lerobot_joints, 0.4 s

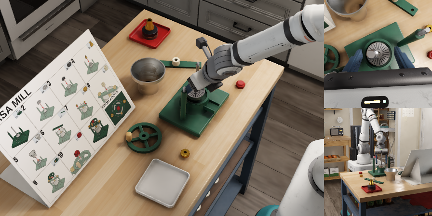R joints -4 8 129 -39 21 -119, 534 -14 109, 46 -19 -87, -38 -92 0, 72. Torso joints 442. Base. Camera 142 834 1116, 33 -55 -77, -86 -52 0
{"j1.pos": -4.3, "j2.pos": 7.5, "j3.pos": 128.8, "j4.pos": -39.2, "j5.pos": 20.8, "j6.pos": -118.8, "grip.pos": 65, "t1.pos": 441.6, "forward.pos": 0.0, "left.pos": 0.0, "turn_left.pos": 0.0}

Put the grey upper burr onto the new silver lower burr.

{"j1.pos": -3.9, "j2.pos": 1.6, "j3.pos": 122.2, "j4.pos": -25.2, "j5.pos": 31.3, "j6.pos": -134.7, "grip.pos": 65, "t1.pos": 441.5, "forward.pos": 0.1, "left.pos": 0.0, "turn_left.pos": 0.0}
